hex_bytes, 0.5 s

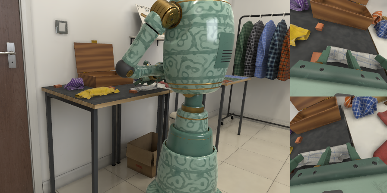R 82 242 1581, -70 49 52, 63 9 77, 50. L -29 240 1451, -61 51 60, 70 -1 72, 50. Base. Camera 1094, 1 22 98, 100 -4 0

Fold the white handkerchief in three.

96F7D18257E843F8258BB9608038407EB4557CA8BC800800800
